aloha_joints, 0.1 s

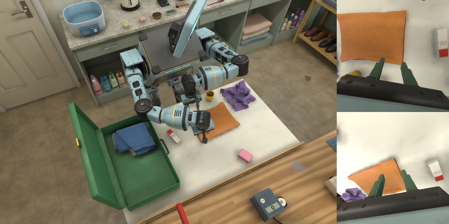R joints 125 14 -82 67 -79 96 -116, 586 -46 110, -15 17 -97, -18 -97 -14, 46. L joints 137 9 -93 112 -90 93 91, 418 -12 108, 23 9 -97, -17 -98 -14, 46. Torso joints 321. Base. Camera 1116 -470 1240, -54 23 -81, 42 91 -3
[2.387, 0.158, -1.619, 1.948, -1.562, 1.616, 1.588, 0.41, 2.175, 0.247, -1.432, 1.165, -1.379, 1.668, -2.024, 0.42, 0.321, 0.000, 0.000, 0.000]

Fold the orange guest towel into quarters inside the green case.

[2.388, 0.112, -1.644, 1.905, -1.559, 1.605, 1.703, 0.41, 2.169, 0.201, -1.442, 1.111, -1.389, 1.686, -2.145, 0.42, 0.320, 0.000, 0.000, 0.000]
